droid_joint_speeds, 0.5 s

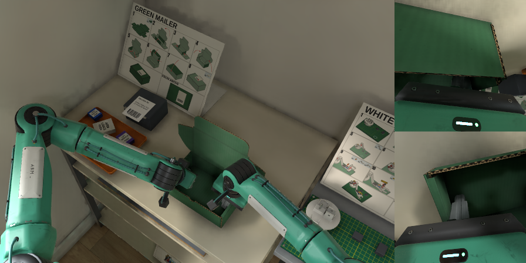R joints 88 11 -94 85 91 -77 73, 586 77 815, 0 16 -99, -1 99 16, 0. L joints 101 49 -115 121 48 -72 85, 603 243 830, 59 14 -79, -7 99 11, 0. Torso joints 508. Base. Camera 81 -186 1896, 50 37 -78, 59 -81 0

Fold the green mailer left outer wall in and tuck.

[-0.01, 0.00, -0.01, -0.02, -0.01, 0.01, -0.01, 1.00, -0.11, -0.03, -0.05, -0.05, -0.13, 0.05, 0.08, 1.00, 0.007, 0.000, 0.000, 0.000]
